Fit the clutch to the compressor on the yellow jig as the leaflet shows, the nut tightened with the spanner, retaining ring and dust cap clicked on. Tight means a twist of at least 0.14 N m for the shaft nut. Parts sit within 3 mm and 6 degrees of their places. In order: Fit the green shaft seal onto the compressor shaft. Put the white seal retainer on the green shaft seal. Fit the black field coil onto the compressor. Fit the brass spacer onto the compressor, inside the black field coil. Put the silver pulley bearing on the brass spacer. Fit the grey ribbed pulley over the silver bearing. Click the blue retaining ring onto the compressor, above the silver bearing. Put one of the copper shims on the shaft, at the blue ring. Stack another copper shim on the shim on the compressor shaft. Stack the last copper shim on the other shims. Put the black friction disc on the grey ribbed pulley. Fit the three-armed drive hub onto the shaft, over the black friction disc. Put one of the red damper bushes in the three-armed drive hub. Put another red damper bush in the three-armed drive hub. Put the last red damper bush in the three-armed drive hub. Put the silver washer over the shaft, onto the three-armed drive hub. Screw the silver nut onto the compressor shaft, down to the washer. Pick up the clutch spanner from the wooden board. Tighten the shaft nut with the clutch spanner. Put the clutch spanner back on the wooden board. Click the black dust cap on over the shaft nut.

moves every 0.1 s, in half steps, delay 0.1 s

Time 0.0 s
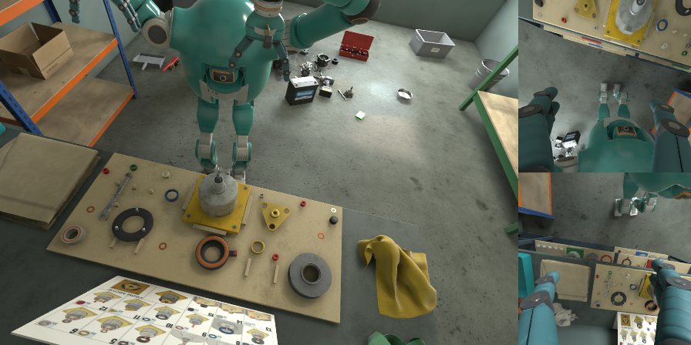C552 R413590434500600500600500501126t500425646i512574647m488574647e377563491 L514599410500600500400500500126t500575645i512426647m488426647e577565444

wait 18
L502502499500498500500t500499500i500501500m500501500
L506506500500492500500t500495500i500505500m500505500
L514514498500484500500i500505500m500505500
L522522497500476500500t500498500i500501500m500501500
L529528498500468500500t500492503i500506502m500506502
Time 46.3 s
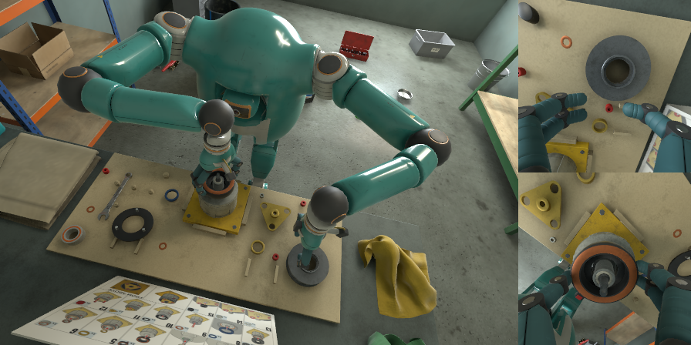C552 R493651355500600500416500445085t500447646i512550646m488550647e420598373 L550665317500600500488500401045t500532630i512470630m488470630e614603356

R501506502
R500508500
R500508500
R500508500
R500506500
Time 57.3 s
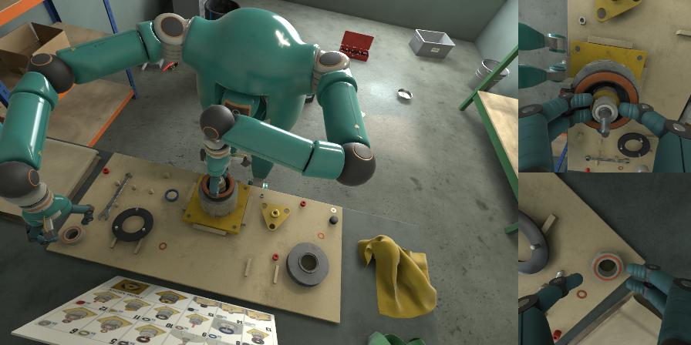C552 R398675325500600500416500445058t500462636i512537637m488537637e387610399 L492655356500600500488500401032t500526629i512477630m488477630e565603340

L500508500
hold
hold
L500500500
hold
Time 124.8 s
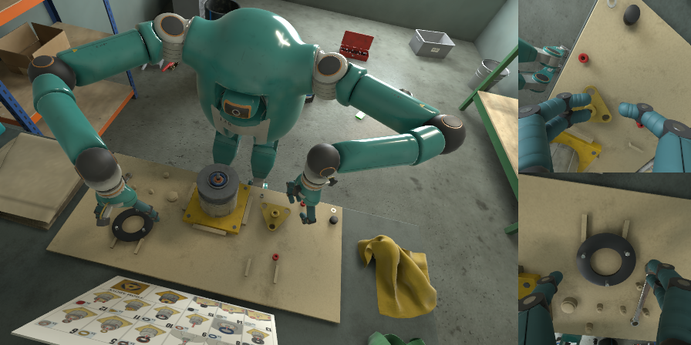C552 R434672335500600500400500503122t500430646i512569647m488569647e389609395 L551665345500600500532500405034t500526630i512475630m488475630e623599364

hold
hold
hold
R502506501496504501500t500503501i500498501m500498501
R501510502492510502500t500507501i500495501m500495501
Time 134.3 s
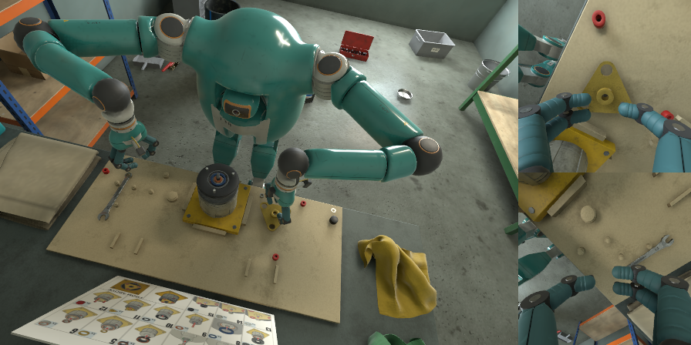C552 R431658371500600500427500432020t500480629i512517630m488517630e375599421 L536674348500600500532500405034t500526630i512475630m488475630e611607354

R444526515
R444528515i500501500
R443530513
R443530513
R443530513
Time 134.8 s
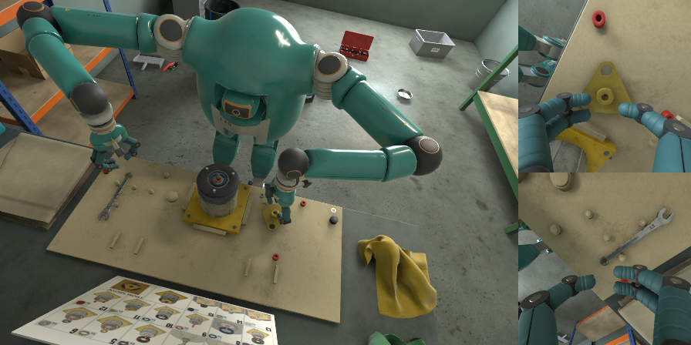C552 R416666375500600500427500432022t500480629i512519631m488519631e372596434 L536674348500600500532500405034t500526630i512475630m488475630e611607354

R446532514
R450530513
R455526510
R465520509
R473516508
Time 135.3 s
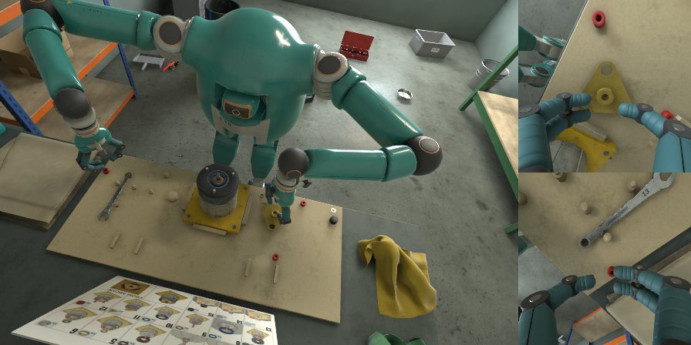C552 R403673378500600500427500432022t500480629i512519631m488519631e371593443 L536674348500600500532500405034t500526630i512475630m488475630e611607354

R480512504
R488510502
R494506502
hold
hold
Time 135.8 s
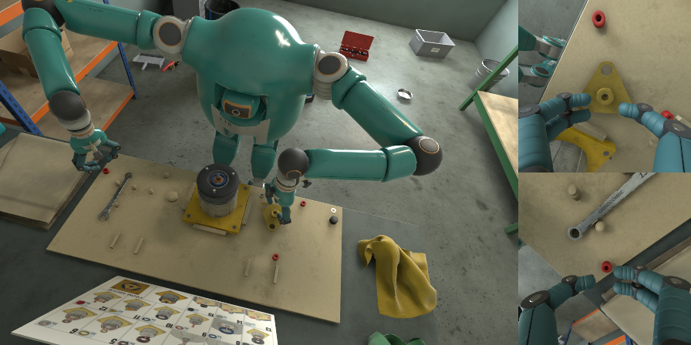C552 R400675379500600500427500432022t500480629i512519631m488519631e371593444 L536674348500600500532500405034t500526630i512475630m488475630e611607354

hold
L500518500
L500534500
L500538500
L500530500
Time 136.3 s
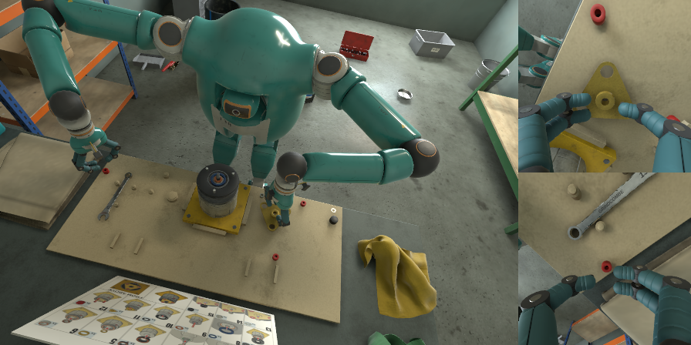C552 R400675379499600500427500432022t500480629i512519631m488519631e371593444 L536679348500600500532500405034t500526630i512475630m488475630e610610354

L500518500
L500506500
hold
Lt500494499i500504500m500504500
Lt500493499m500505500
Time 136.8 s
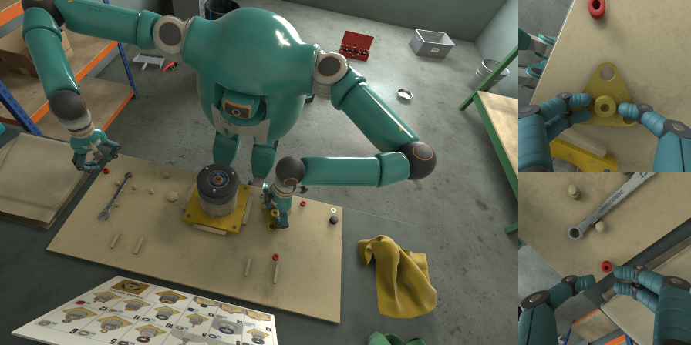C552 R400675379499600500427500432022t500480629i512519631m488519631e371593444 L536682348500600500532500405032t500525630i512476630m488476630e610611354

Lt500494500i500504501
Lt500502500i500504500m500505500
Li500505500m500505500
Li500505500m500505500
Li500505500m500499500
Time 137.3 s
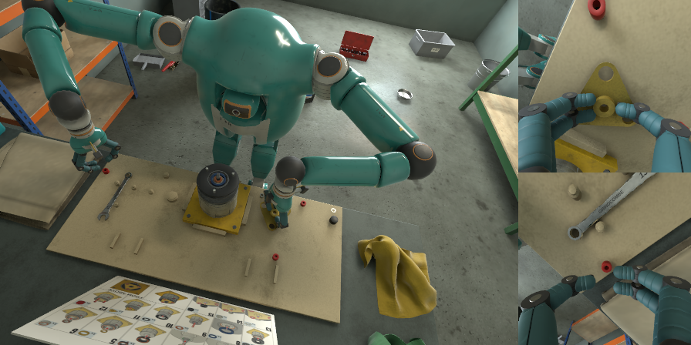C552 R400675379500600500427500432022t500480629i512519631m488519631e371593444 L536682348500600500532500405024t500524629i512483631m488483630e610611354

Li500505500
Lt500497500i500501500m500501500
Lt500494499i500502499m500504499
Lt500494498i500502498m500505499
Li500503498m500504499
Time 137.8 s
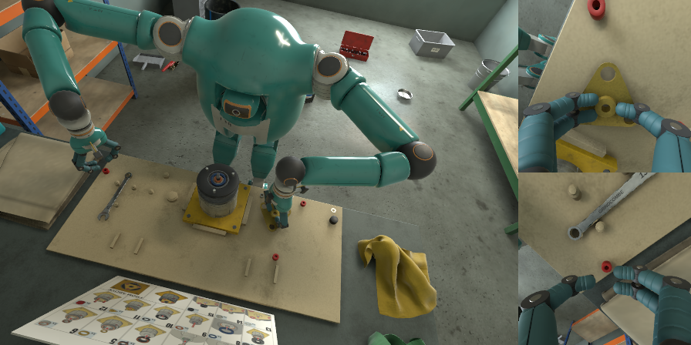C552 R400675379499600500427500432022t500480629i512519631m488519631e371593444 L536682348500600500532500405021t500522630i512484631m488484630e610611354

Lt500495498i500505498m500504499
Lt500494498
Li500506497m500505498
hold
hold
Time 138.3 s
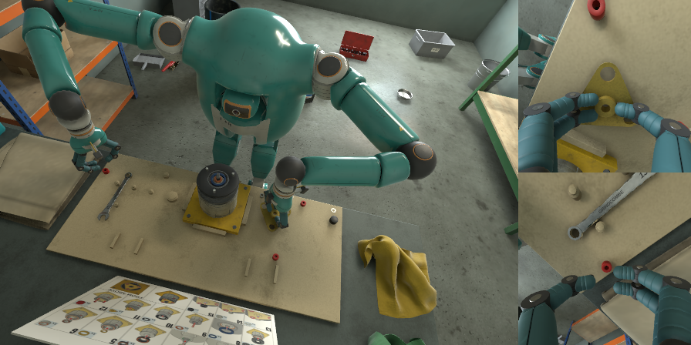C552 R400675379499600500427500432022t500480629i512519631m488519631e371593444 L536682348500600500532500405020t500522630i512485631m488484630e610611354

L500490500
L498476501
L490452501t500494497
L480430504e484464488
L466412504t500493497m500506497e471456482
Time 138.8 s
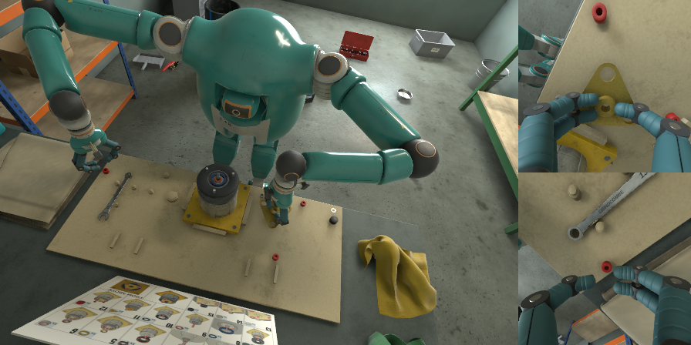C552 R400675379499600500427500432022t500480629i512519631m488519631e371593444 L534672349500600500532500405020t500521629i512485631m488484631e609607353

L456404507i500506497e458456477
L450398507500498500500t500492496i500507496m500507496e449454476
L447402510e442456476
L440410510e436458476
L433424512500498500500
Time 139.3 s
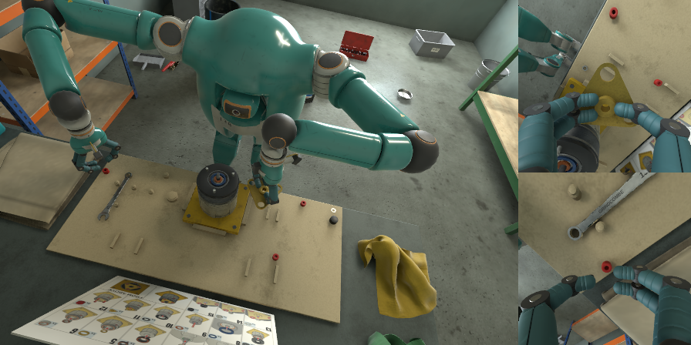C552 R400675379499600500427500432022t500480629i512519631m488519631e371593444 L521647351500600500533500405020t500521629i512485631m488484631e596595347

L415448515500496500500
L401468518
L403488517502498499500
L415496515500496500500
L441502512
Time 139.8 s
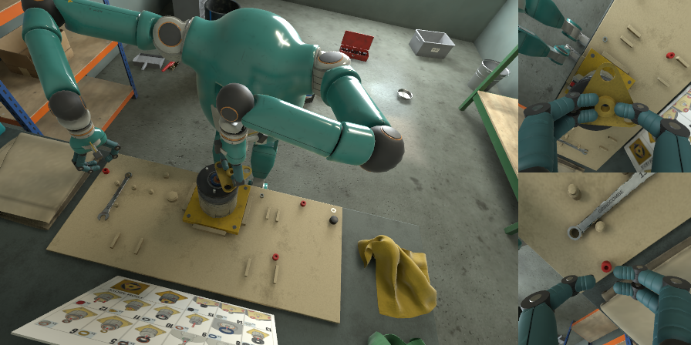C552 R400675379499600500427500432022t500480629i512519631m488519631e371593444 L497639356501600500536500407020t500521629i512485631m488484631e570591341

L464502507
L484502503
hold
hold
hold
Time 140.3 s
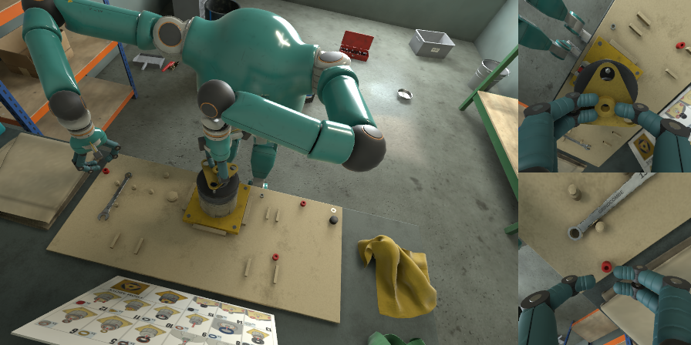C552 R400675379499600500427500432022t500480629i512519631m488519631e371593444 L492640357500600500536500407020t500521629i512485631m488484631e565591341

L499498498504496501500
L501500496511490501500
L501504498509492502500
L500508500
L500508500
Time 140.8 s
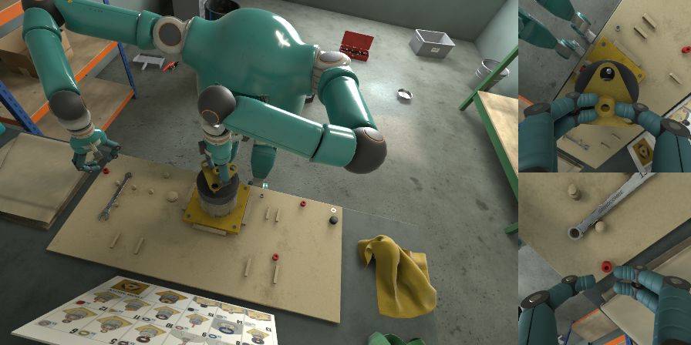C552 R400675379499600500427500432022t500480629i512519631m488519631e371593444 L492641356499600505540505409020t500521629i512485631m488484631e566593341

L500508500
L500508500
L500510500
L500510500
L500508500
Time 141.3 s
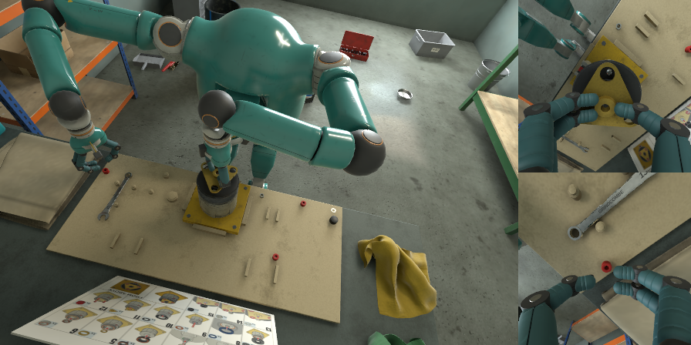C552 R400675379499600500427500432022t500480629i512519631m488519631e371593444 L492644356499600505540505409020t500521629i512485631m488484631e566594341

L500508500
L500510500
L500510500
L500508500
L500508500
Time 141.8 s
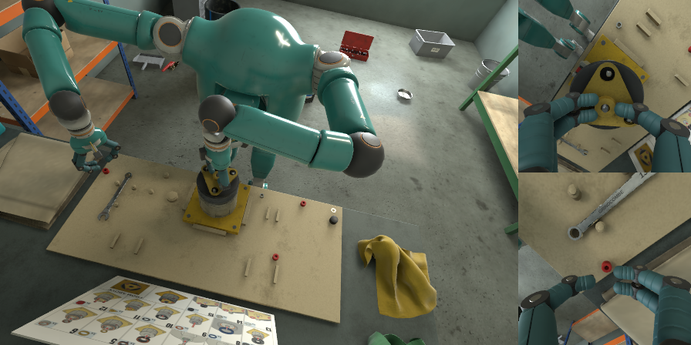C552 R400675379499600500427500432022t500480629i512519631m488519631e371593444 L492646356499600505540505409020t500521629i512485631m488484631e566596341

L500508500
hold
L500502500
hold
hold
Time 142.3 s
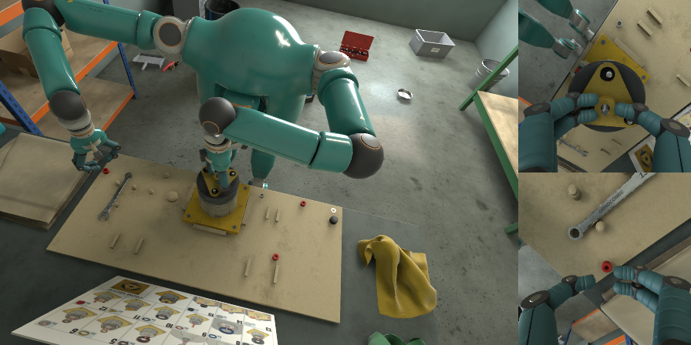C552 R400675379499600500427500432022t500480629i512519631m488519631e371593444 L492647356499600505540505409020t500521629i512485631m488484631e566596341

L500502500500506500500
L500502500500510500500
hold
hold
L500498500
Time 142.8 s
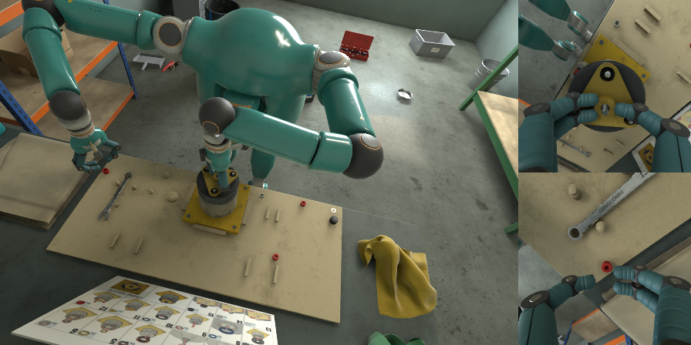C552 R400675379500600500427500432022t500480629i512519631m488519631e371593444 L492647356499600505536505407020t500521629i512485631m488484631e566597341

hold
hold
hold
R499512498 L500500500t500494497i500506497
R497526497 L500502500t500497499i500502499m500503499
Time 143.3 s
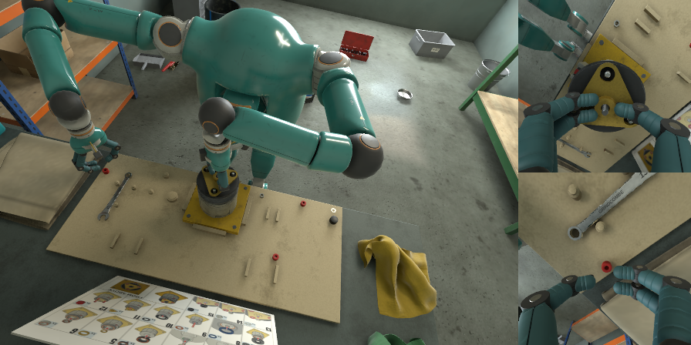C552 R400676379499600500427500432022t500480629i512519631m488519631e371594444 L492647356499600505536505407020t500521629i512485631m488484631e566597341

R497532497 Lt500501500i500499500m500499500
R497530497 L500498500
R499526498 L504484501496502499500t500501500i500498500m500498500
R500520500t500505500i500496500m500496500 L513470502493502498500i500499500m500499500
R501512502i500495500m500495500 L533474505494500500500i500497500m500498500
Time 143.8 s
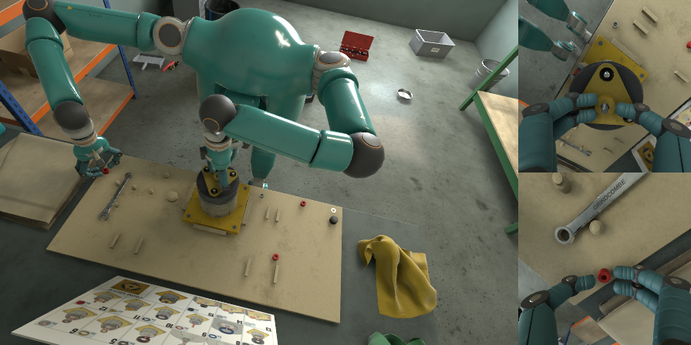C552 R400683378500600500427500432020t500481629i512518631m488518631e371597442 L493644356500600502535502406023t500522629i512483631m488482631e567594341

Rt500505500i500495500m500495500 L556490504496498499500t500498500i500498500
Rt500503500i500495500m500495500 L581510505
Rt500503500i500495500m500495500 L595522504500498500500
Rt500503500i500495500m500495500 L600534505500498500500
Rt500499500i500499500m500499500 L598542508
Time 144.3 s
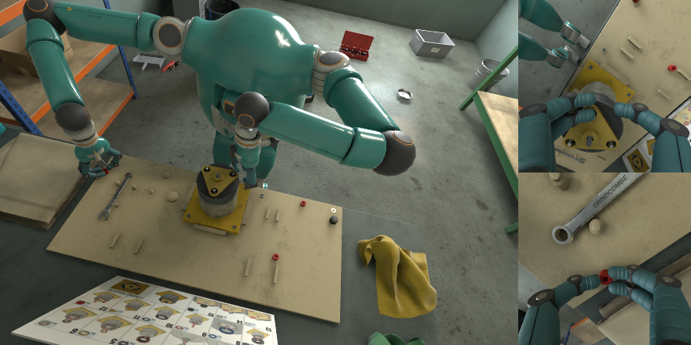C552 R400684378500600500427500432009t500486630i512512631m488512631e371598442 L514647357499600500537500407023t500520629i512481631m488481631e588595344

Rt500502498i500498498m500498498 L596548506
Rt500504496i500496497m500496497 L594550507501498498500
Rt500506496i500495497m500495497 L592550508
L592552508500498500500
Rt500506497i500494497m500494497 L592556506e590496571
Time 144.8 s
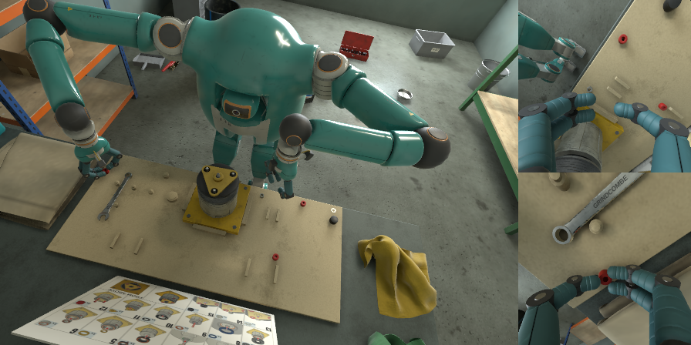C552 R400684378500600500427500432008t500486629i512512631m488512631e371598442 L540660359500600500538500407023t500520629i512481631m488481631e615600357

L588558507e578490572
Rt500505498i500495497m500495497 L579554505
Rt500504499i500496498 L568546504500498500500
L549536504
L530522501
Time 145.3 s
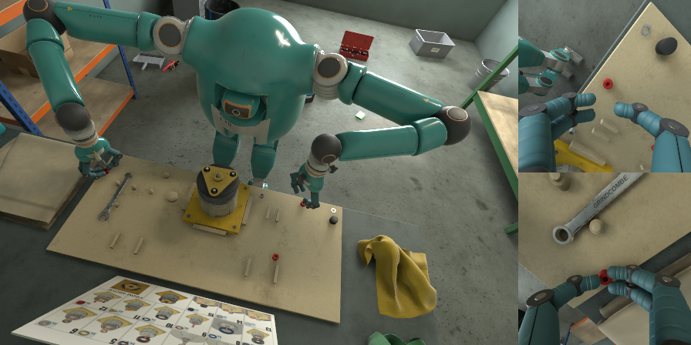C552 R400684378500600500427500432008t500486629i512511631m488512631e371598442 L559674360499600500539500408023t500520629i512481631m488481631e631597373

L515512500
hold
hold
hold
R500490500
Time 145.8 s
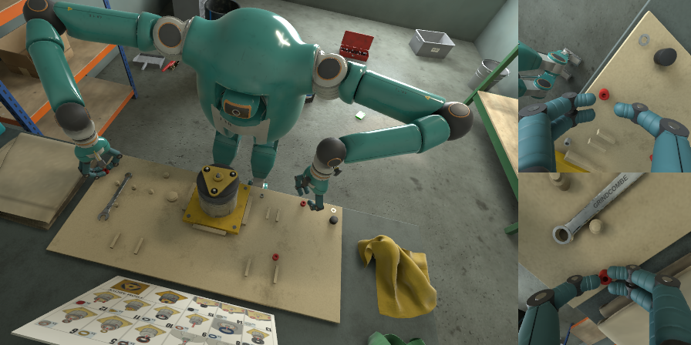C552 R400684378499600500427500432008t500486629i512511631m488512631e371598442 L561675360500600500539500408023t500520629i512481631m488481631e632597375

R500480500
R506468498
R518460497499500498500
R542452494
R565450488
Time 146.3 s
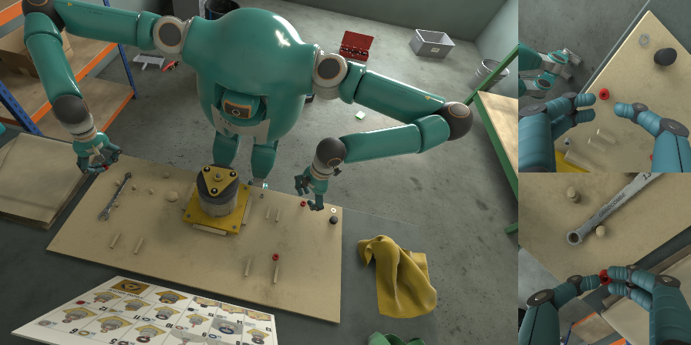C552 R404675378500600500427500432008t500486629i512511631m488512631e371595442 L561675360500600500539500408023t500520629i512481631m488481631e632597375

R581448486 L500500500
R588446486
R592448485
R592450485e518514421
R593452484e529510410
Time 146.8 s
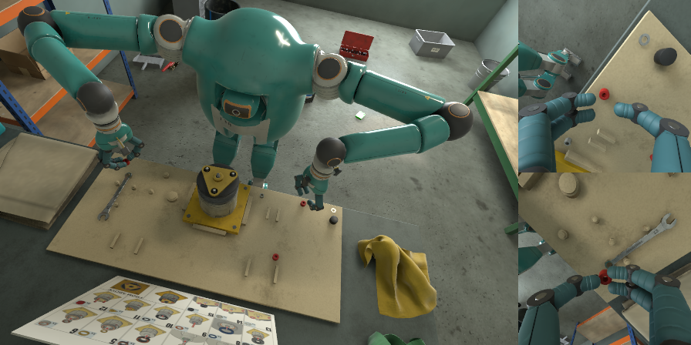C552 R428661373500600499427500432008t500486629i512511631m488512631e373599426 L561675360500600500539500408023t500520629i512481631m488481631e632597375

R595454484
R595458484502500499500
R597460483i500495497
R599464482
R599468482
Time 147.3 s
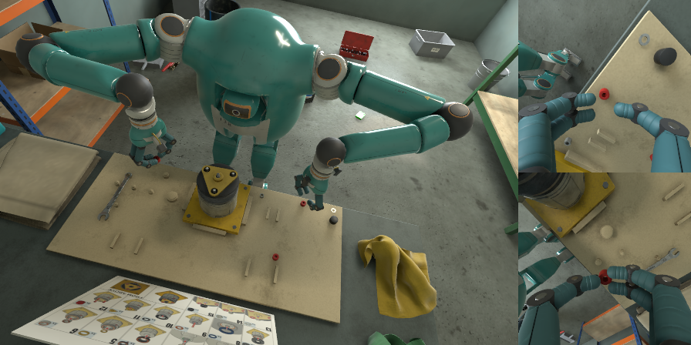C552 R454649369500600500427500432008t500486629i512511631m488512631e386601400 L561675360500600500539500408023t500520629i512481631m488481631e632597375

R601472482500500500500e578486414
R601474482
R592478485
R576486487
R553492490
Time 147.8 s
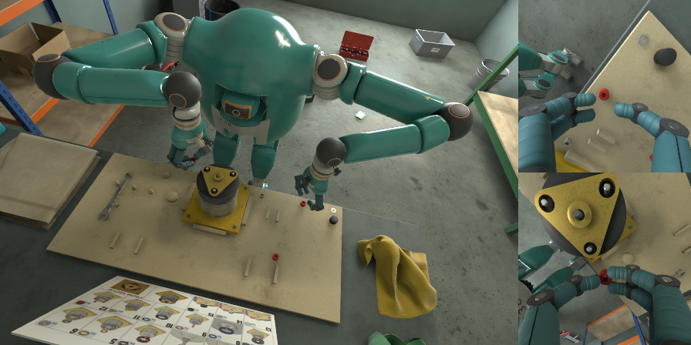C552 R479643365500600500427500432008t500486629i512511631m488512631e407598380 L561675360500600500539500408023t500520629i512481631m488481631e632597375

R534498494
R514500498
R504500499
hold
hold
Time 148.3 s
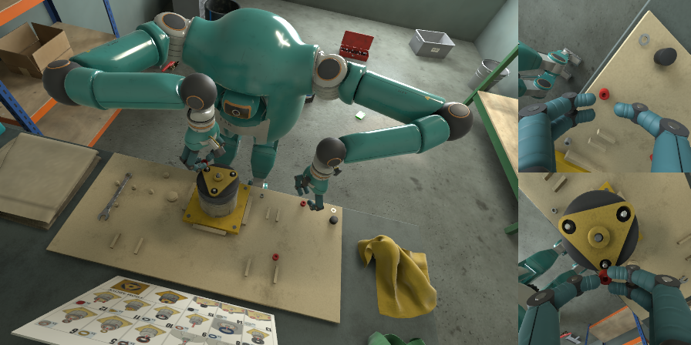C552 R483643364500600500427500432009t500486629i512511631m488512631e411598378 L561675360500600500539500408023t500520629i512481631m488481631e632597375

hold
R501500498
R505500494
R506502492
R504502493
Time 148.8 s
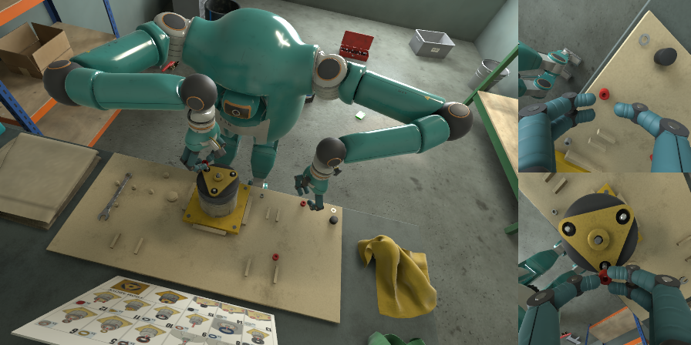C552 R484643363500600500427500432009t500486629i512511631m488512631e411598377 L561675360500600500539500408023t500520629i512481631m488481631e632597375

R505502494
R505502494
R503504495
R501508498
R500510500
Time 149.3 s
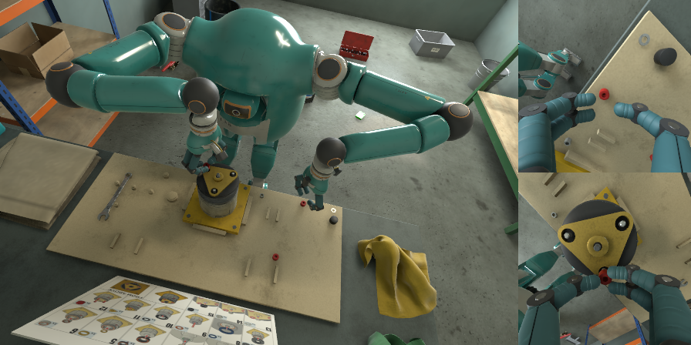C552 R485644361500600500427500432009t500486629i512511631m488512631e412599377 L561675360500600500539500408023t500520629i512481631m488481631e632597375

R500510500
R500510500
R500512500
R500514500m500494497
R500510500
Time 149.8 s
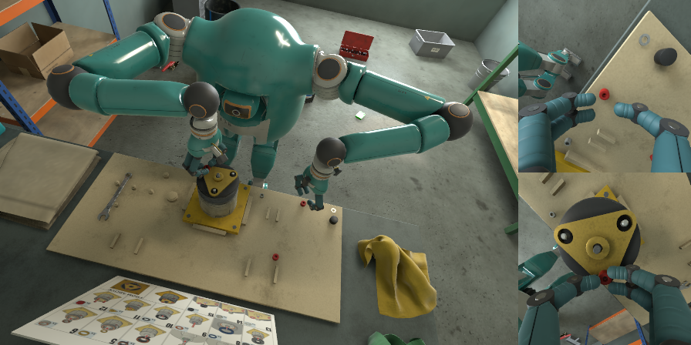C552 R485647361500600500427500432008t500486629i512511631m488512631e412601377 L561675360500600500539500408023t500520629i512481631m488481631e632597375

R500506500
Rt500505498
hold
hold
Rt500502499i500497499m500497499 L500512500
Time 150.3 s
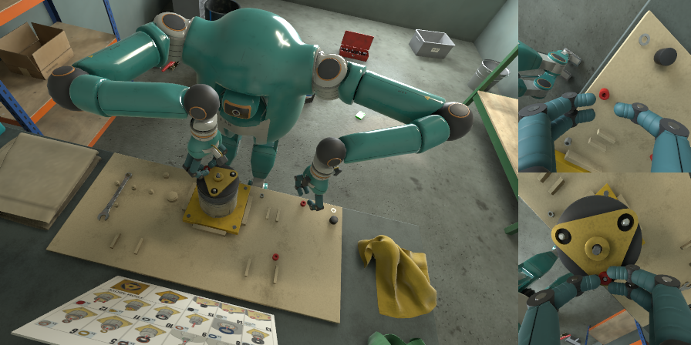C552 R485647361500600500427500432008t500486630i512511631m488511631e412601377 L561675360500600500539500408023t500520629i512481631m488481631e632597375

Rt500499500i500499500m500499500 L499526502
Rt500498500i500502500m500502500 L499532502
R498498501t500499500i500501500m500501500 L500530500
R494486500500502500500t500499500i500502500m500502500 L500526500
R483476499500506500500t500495500i500507500m500507500 L501520502t500496500i500505500m500505500
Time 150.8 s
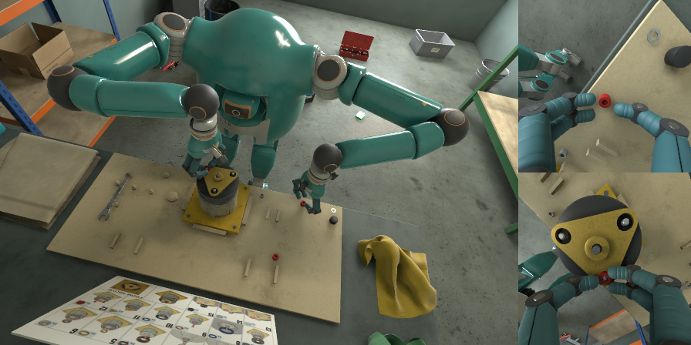C552 R484646361500600500426500432011t500484630i512512631m488513631e412600377 L561683360500600500539500408023t500520629i512481631m488481631e631601373

R461486495500516500500 L501510502t500495500
R438502494500524500500t500497500 Lt500495500i500505500m500505500
R419516493500532500500 Li500506499m500505499
R410526492500536500500 Lt500497500i500506500m500505500
R405534491501538502500 Lt500497500i500505500m500505500
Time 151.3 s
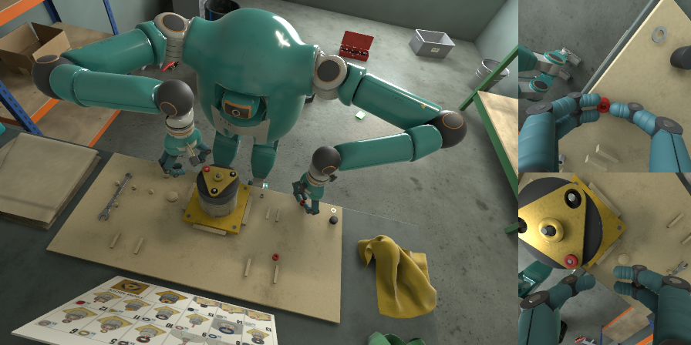C552 R467647360501600500412500452022t500480630i512519631m488519631e398601387 L561684360500600500539500408010t500515630i512489631m488488631e631602373

R403534492501538502500 Lt500501500i500505500m500499500
R403536492500538500500 Li500506499m500499499
R403540490500536500500e446502569 Lt500498499i500502499m500502499
R405544491500536500500 Lt500496498i500502498m500504499
R405548491500538500500
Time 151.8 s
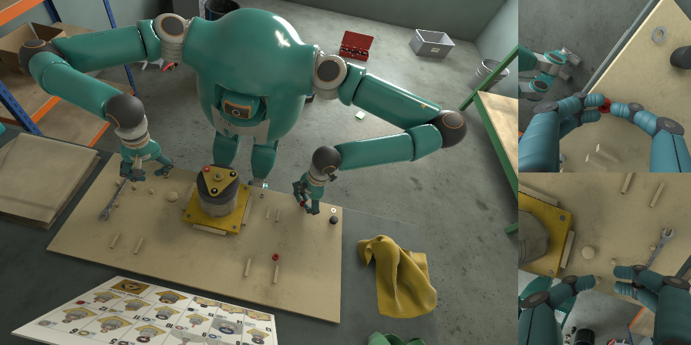C552 R441658358500600500401500484022t500480630i512519631m488519631e382603405 L561684360499600500539500408008t500515630i512492631m488488631e631602373

R407552491500538500500 Lt500496498m500505498
R407554491499536502500 Lt500495498i500502499
R415552490499532502500 Li500502499m500506497
R427548493500528500500 L500502500
R446538495500520500500 Lt500494497i500502499m500507497
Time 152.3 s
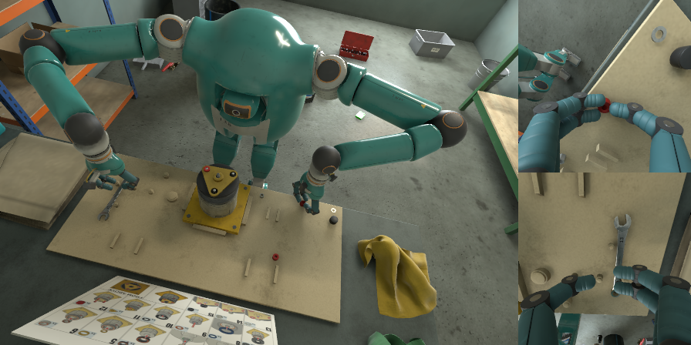C552 R418672356500600500401500516022t500480630i512519631m488519631e376606418 L561684360499600500539500408007t500515630i512493630m488488631e631602373

R468526497498512501500 Lm500508496
R485512498498506501500 Lt500493497i500503499
hold
hold
R502500499 Lt500493496
